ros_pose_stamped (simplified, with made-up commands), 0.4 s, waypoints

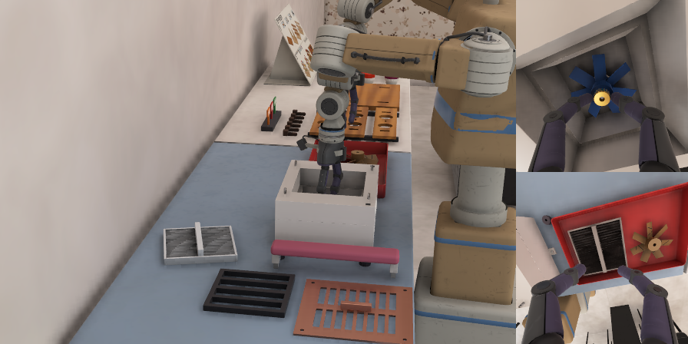R 359 -290 955, 0 0 -100, -17 -99 0, 48, tips 0 -33 146, 0 32 146. L 347 31 856, 0 0 -100, -23 -97 0, 27, tips 0 22 146, 0 -22 146. Base. Camera 47 1787 1576, 25 -91 -35, -97 -26 0
right_pose: {position: {x: 0.3593, y: -0.2896, z: 0.9545}, orientation: {x: -0.996, y: 0.085, z: 0.001, w: 0.002}}
right_gripper: {position: 0.0483}
right_thumb: {thumb_x: 0.0000, thumb_y: -0.0329, thumb_z: 0.1459}
right_index: {index_x: 0.0000, index_y: 0.0320, index_z: 0.1463}
left_pose: {position: {x: 0.3467, y: 0.0310, z: 0.8555}, orientation: {x: 0.993, y: -0.115, z: 0.001, w: 0.000}}
left_gripper: {position: 0.0271}
left_thumb: {thumb_x: 0.0000, thumb_y: 0.0218, thumb_z: 0.1456}
left_index: {index_x: 0.0000, index_y: -0.0219, index_z: 0.1463}
base: {forward: 0.0000, left: 0.0000, turn_left: 0.000}

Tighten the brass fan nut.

right_pose: {position: {x: 0.3594, y: -0.2894, z: 0.9546}, orientation: {x: -0.996, y: 0.085, z: 0.001, w: 0.001}}
right_gripper: {position: 0.0486}
right_thumb: {thumb_x: 0.0000, thumb_y: -0.0338, thumb_z: 0.1460}
right_index: {index_x: 0.0000, index_y: 0.0328, index_z: 0.1463}
left_pose: {position: {x: 0.3463, y: 0.0311, z: 0.8560}, orientation: {x: 0.945, y: 0.328, z: -0.001, w: -0.001}}
left_gripper: {position: 0.0302}
left_thumb: {thumb_x: 0.0000, thumb_y: 0.0238, thumb_z: 0.1456}
left_index: {index_x: 0.0000, index_y: -0.0229, index_z: 0.1463}
base: {forward: 0.0000, left: -0.0001, turn_left: 0.000}
